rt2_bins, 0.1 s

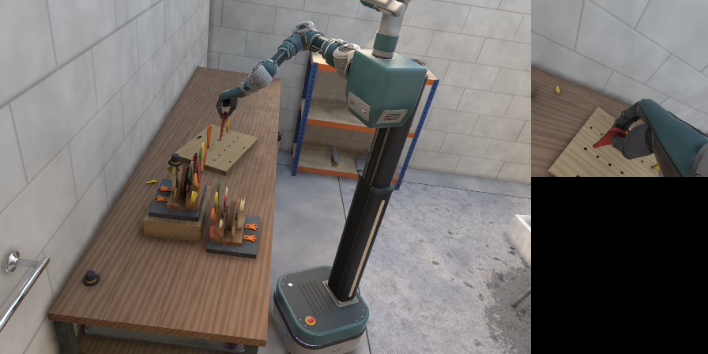R 446 -394 233, 17 6 -98, 78 -62 10, 1, tips 15 38 124, 24 54 125, 7 54 125, -10 42 56, -22 42 51. Base. Camera 948 1086 960, -37 -75 -54, -92 37 13

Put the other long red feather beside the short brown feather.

0 132 146 130 131 122 132 255 128 128 128 128 128 128 128 128 128 128 128 128 128 128 128 128 128 128
